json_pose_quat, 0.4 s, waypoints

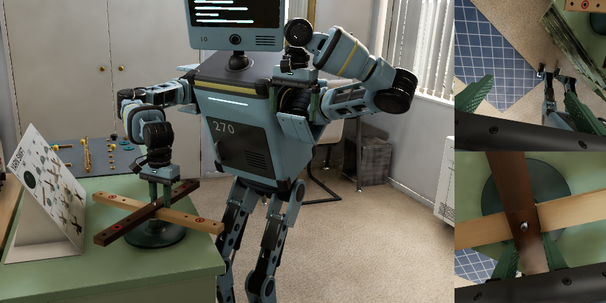R 527 49 86, 0 0 -100, 18 -98 0, 35. L 320 351 368, 0 -1 -100, 0 -100 1, 110. Base. Camera 1346 941 643, -75 -59 -31, -62 78 1
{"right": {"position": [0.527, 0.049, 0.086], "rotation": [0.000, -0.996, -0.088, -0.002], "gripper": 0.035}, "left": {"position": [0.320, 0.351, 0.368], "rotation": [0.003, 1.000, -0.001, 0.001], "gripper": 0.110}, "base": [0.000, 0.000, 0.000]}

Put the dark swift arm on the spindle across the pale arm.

{"right": {"position": [0.527, 0.049, 0.084], "rotation": [-0.001, -0.996, -0.092, -0.003], "gripper": 0.024}, "left": {"position": [0.319, 0.351, 0.368], "rotation": [0.001, 1.000, 0.000, 0.000]}}
